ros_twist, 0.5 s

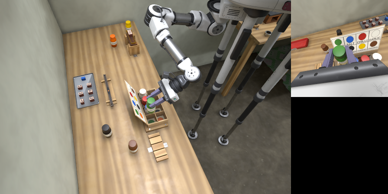R 465 539 1009, 71 46 -54, 54 -84 -2, 36. Base. Camera 356 1015 1755, 15 -55 -82, -96 -26 0

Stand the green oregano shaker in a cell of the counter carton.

twist: {linear: {x: -0.011, y: 0.005, z: -0.100}, angular: {x: 0.00, y: 0.00, z: 0.00}}
gripper: {position: 0.000}
cmd_vel: {linear: {x: 0.000, y: 0.000}, angular: {z: 0.000}}
